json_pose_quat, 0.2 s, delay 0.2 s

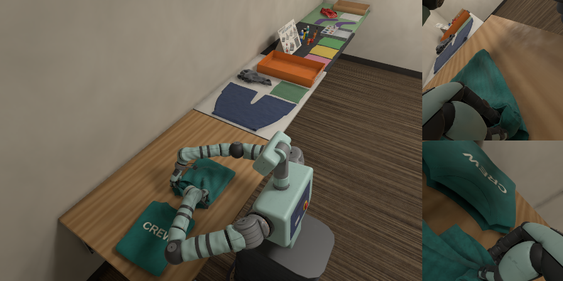R 615 78 52, 0 0 -100, 14 99 0, 0, tips 13 32 105, 18 44 105, 5 45 105. L 420 76 52, 0 0 -100, -14 99 0, 0, tips 12 -29 104, 18 -41 105, 3 -41 107. Base. Camera -91 763 1302, 41 -61 -68, -83 -56 0
{"right": {"position": [0.615, 0.078, 0.052], "rotation": [0.001, 0.068, 0.998, -0.001], "gripper": 0.000, "thumb": [0.013, 0.032, 0.105], "index": [0.018, 0.044, 0.105], "middle": [0.005, 0.045, 0.105]}, "left": {"position": [0.420, 0.076, 0.052], "rotation": [0.000, -0.072, 0.997, -0.001], "gripper": 0.000, "thumb": [0.012, -0.029, 0.104], "index": [0.018, -0.041, 0.105], "middle": [0.003, -0.041, 0.107]}, "base": [0.000, 0.000, 0.000]}

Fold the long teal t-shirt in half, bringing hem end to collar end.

{"right": {"position": [0.616, 0.079, 0.050], "rotation": [0.001, 0.067, 0.998, -0.001], "thumb": [0.015, 0.053, 0.095], "index": [0.016, 0.032, 0.099], "middle": [0.004, 0.039, 0.102]}, "left": {"position": [0.420, 0.078, 0.050], "rotation": [0.000, -0.072, 0.997, 0.000], "thumb": [0.015, -0.052, 0.095], "index": [0.016, -0.029, 0.099], "middle": [0.004, -0.033, 0.101]}}
